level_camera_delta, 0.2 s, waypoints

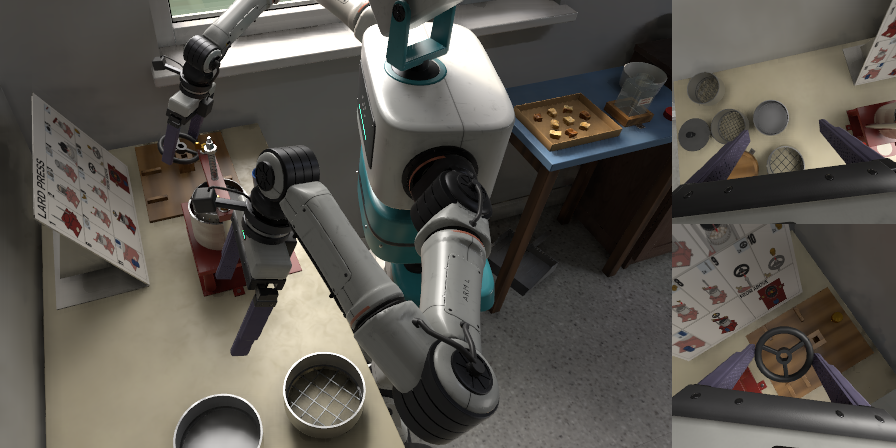R -339 855 1064, -32 95 1, 32 10 94, 106. L -126 685 481, -33 94 -10, -29 0 96, 128. Base. Camera 997, 3 72 69, 100 -4 0

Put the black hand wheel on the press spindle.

R504437491502492501484 L500500500
